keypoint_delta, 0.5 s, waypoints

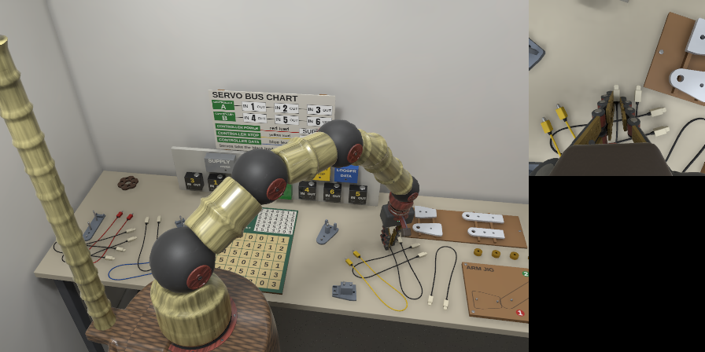R 348 1241 1153, -3 99 17, 99 0 16, 12. Base. Camera 1264, -3 63 77, 100 5 0

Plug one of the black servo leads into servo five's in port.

R517323443518499507495499496 B500500500
